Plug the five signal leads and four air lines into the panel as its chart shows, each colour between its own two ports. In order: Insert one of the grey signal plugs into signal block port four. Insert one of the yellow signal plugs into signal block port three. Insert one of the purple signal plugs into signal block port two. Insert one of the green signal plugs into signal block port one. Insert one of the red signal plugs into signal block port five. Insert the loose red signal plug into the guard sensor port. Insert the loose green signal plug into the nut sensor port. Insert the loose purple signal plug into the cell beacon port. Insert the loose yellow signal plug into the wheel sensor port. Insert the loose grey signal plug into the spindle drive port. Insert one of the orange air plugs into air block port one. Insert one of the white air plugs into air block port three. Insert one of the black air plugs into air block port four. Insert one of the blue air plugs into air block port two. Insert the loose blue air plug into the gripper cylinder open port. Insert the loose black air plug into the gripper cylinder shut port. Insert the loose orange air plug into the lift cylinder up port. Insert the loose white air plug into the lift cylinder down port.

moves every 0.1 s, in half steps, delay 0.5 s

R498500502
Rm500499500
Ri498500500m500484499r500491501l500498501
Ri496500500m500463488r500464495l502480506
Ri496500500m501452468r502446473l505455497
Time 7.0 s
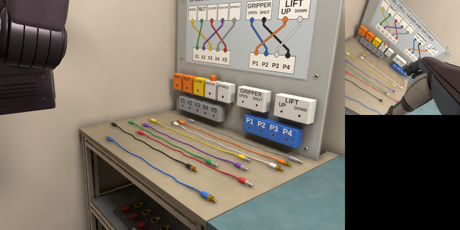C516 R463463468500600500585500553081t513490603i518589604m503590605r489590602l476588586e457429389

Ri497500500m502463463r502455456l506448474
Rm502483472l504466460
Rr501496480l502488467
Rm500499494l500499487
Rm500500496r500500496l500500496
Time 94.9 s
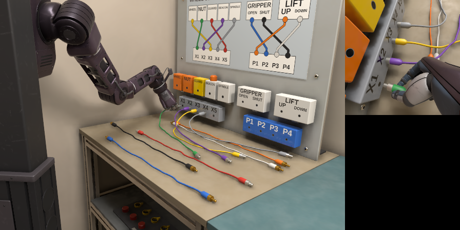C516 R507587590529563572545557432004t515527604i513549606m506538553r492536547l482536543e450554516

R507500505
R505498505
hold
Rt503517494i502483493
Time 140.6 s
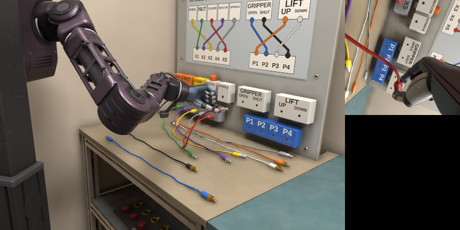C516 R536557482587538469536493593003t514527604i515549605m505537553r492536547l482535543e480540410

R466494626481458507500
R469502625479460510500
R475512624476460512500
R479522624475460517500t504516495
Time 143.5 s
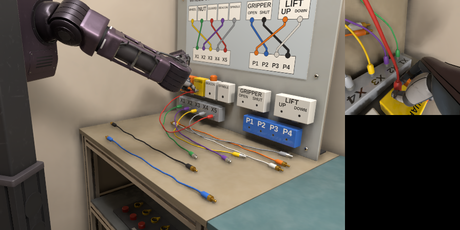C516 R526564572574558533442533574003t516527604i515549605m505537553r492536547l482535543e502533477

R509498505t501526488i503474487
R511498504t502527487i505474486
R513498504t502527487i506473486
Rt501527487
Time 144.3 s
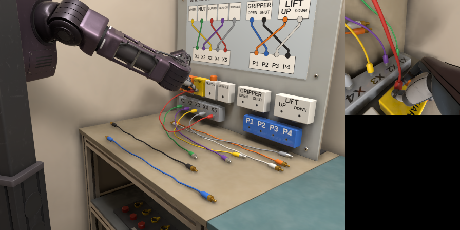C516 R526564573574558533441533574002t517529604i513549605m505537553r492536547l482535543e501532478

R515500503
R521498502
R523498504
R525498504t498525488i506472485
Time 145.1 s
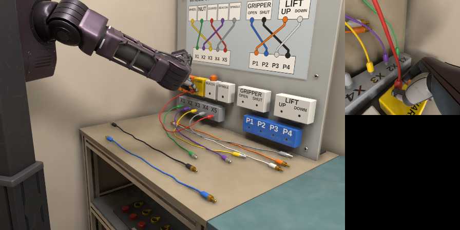C516 R527564573574559533441533574002t517529604i513550605m505537553r492536547l482535543e501532478

hold
hold
hold
R510498500
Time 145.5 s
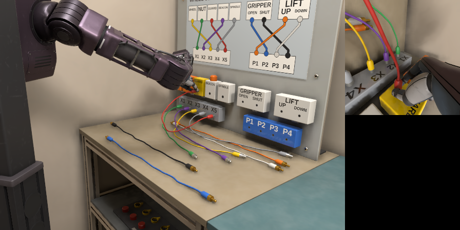C516 R528564574574559533441533573001t517530604i513550605m505537553r492536547l482535543e502532479

R502500498
R495500497
R491500495
R491498495
R491498497
hold
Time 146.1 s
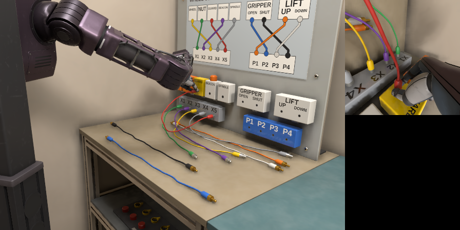C516 R528564574574559533441533574002t517530604i513550606m505537553r492536547l482535543e502532478

Rt502527487
hold
R496496499
hold
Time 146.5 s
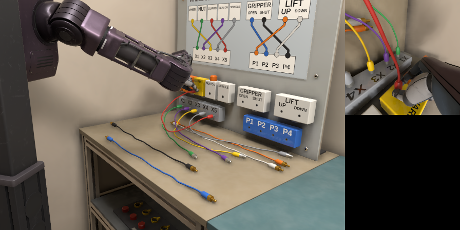C516 R528564573574558533442533574002t515529604i513550605m505537553r492536547l482535543e502532478

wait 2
R493498497t501517493i503482493
Rt500503499i500497499
R491498495t500498500i500502500
Rt500497500i500504500
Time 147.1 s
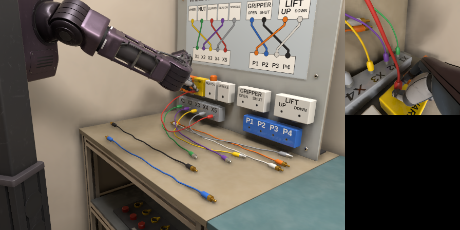C516 R528564574575558532442533574002t515529604i513549605m505537553r492536547l482535543e501532478

Rt500493500i500508500m500500501r500499501l500500501
R498498498t499491500i500509500m500498503r500499504l500499503
Rt498493500i499506500m500499506r500499503
Rt498497500r500499506l501498504
Rm500500505l500500503
Rt499501500m500500504
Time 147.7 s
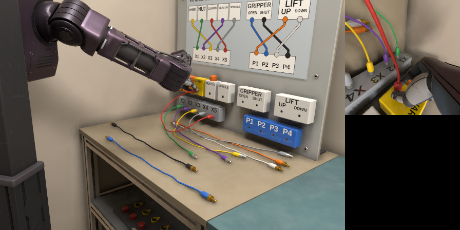C516 R527564573575558533442533574007t515525604i513552606m505537553r492536547l482535543e501533478

Rm500501503r500500502l500500501
Rm500500502l501499502
Rm500501501
Rl500500501
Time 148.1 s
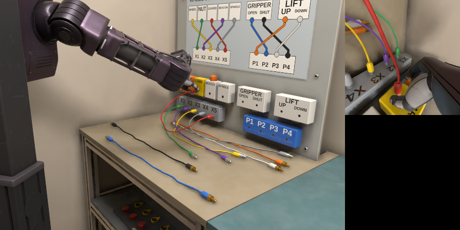C516 R527564573575558533442533574017t513518604i512560606m505536558r492534552l482533547e501533478

R489490498
R472470493
R463456476508502501500
R472454446525508504500
R490466419542516507500
R505484402554522507500
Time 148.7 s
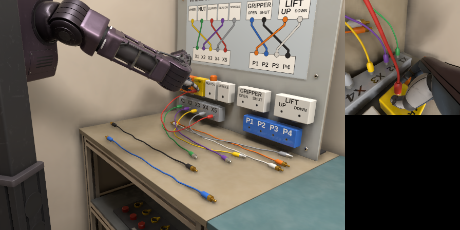C516 R527564573575558532442533574017t513519604i512560606m506537562r492534555l482533550e502532478

R510504399558526508500e492510363
R510518399556532508500e457548374
R510528395552540509500e413596388
R512538384545550510500e369628403
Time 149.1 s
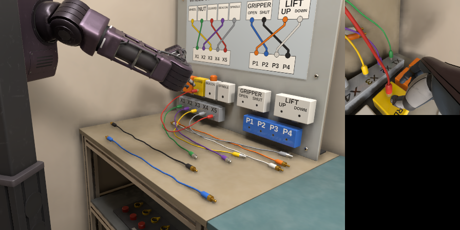C516 R522556566575556536444524579017t513519604i512560606m506537562r492534555l482533550e505531464

R511542380534556510500e345626428
R508546383524562512500e340608457
R501548390517566515500e347586485
R494548397509568517500e363566506
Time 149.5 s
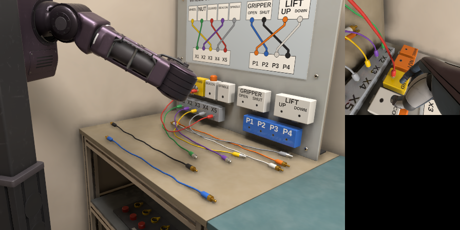C516 R524557547579546540461488591017t513519604i512560606m506537562r492534555l482533550e497540439

R489548404502568520500
R487546413496566521500e410538532
R484544420490566524500e425532546
R483542426486566525500e434530561
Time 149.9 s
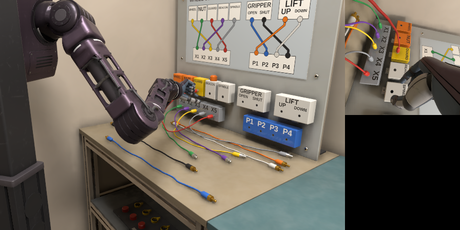C516 R526565523587546519499464593017t513519604i512560606m506537562r492534555l482533550e468561428

R480544434485564527500
R481544440483562527500e454522581
R482542446482556526500e456516585
R484542456485542521500e466508563
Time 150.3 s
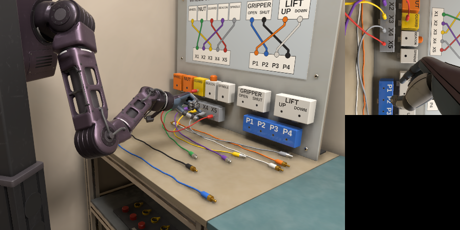C516 R524574503579558481544467583017t513519604i512560606m506537562r492534555l482533550e449570433

R487536472490526514500
R493520485
R497506496496504503500
hold
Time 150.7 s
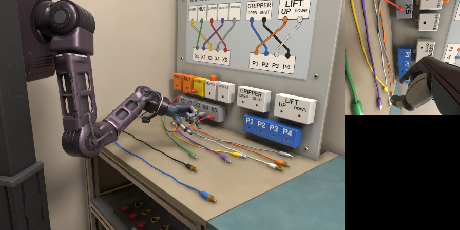C516 R520583488553566446579485559017t513519604i512560606m506537562r492534555l482533550e439574448

hold
R500514500500504500500
R504526497500506500500
R504532497500508500500
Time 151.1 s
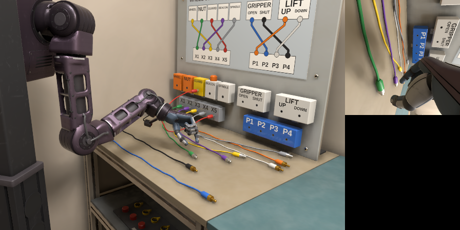C516 R518588482538566436589494546017t513519604i512560606m506537562r492534555l482533550e436574452

R504530497500506500500
R502524498
R502520498
R500518498
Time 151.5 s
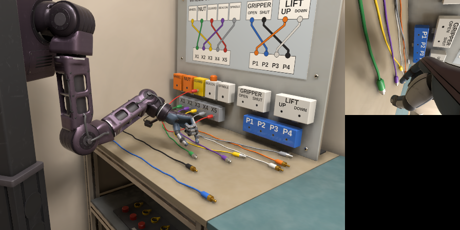C516 R518590482536566434589495545017t513519604i512560606m506537562r492534555l482533550e437574453

R500516498
R500510498
hold
R498500500
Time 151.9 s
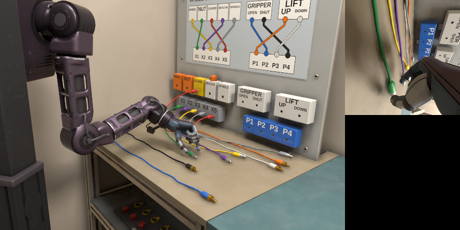C516 R519596481534566433591495541017t513519604i512560606m506537562r492534555l482533550e436574453

Rt500504500i500493499
hold
Rt501504500i501494500
Rt501504500i501496500
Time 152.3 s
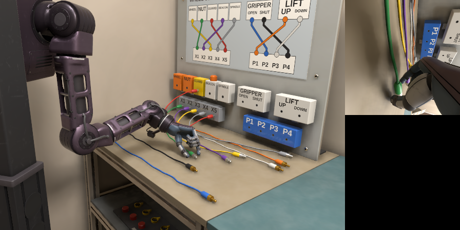C516 R519599481534566433591495542017t512519604i512560606m506537562r492534555l482533550e436574453

Ri500496500
Rt500504500i500495500
Rt500504500i500496500
Rt500502500i500501500
Rt501505499i501494498
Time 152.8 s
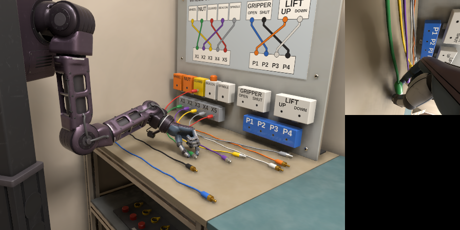C516 R519599481534566433591495542010t512523604i513554605m506537562r492534555l482533550e436574453

Rt502511496i502488495m500500497r500500498l500500498
Rt502516494i503483493l501500498
Ri503485494r500500497
Rm500500497l501501498
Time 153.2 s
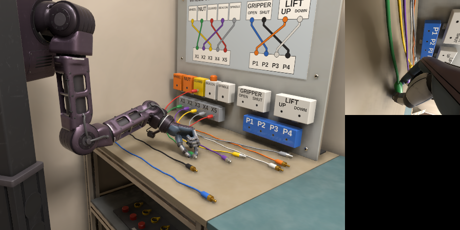C516 R519599481534566433591495542006t512525605i513550606m506537562r492534555l482533550e436574453

Rt502515495r500500498l500500498
Ri502485494m500500497r500500498
Rm500500497r500500498l500500498
R494488503500498498500
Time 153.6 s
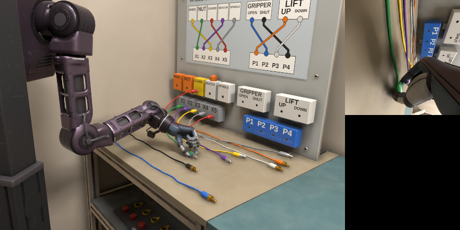C516 R519599481534566433591495542004t512527604i513549605m506537560r492534554l482533548e436574453

R487464504499496496500m500500498r500500498l500501498
R473442509496484489500m500500498r500500498e492498467
R458432514490466479500t502510497i499490496l500501498e482492432
R444432518487452474500t503512497i500488496m500501498r499501498e474486413
